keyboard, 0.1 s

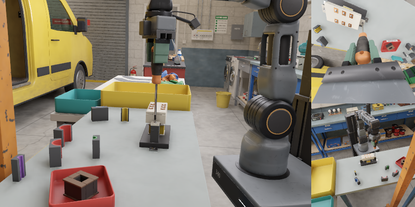R 6 45 742, 0 100 -2, 42 -1 -91, 31. Base. Camera 298, 1 22 97, 100 -4 0

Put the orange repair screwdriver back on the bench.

> q10 x31
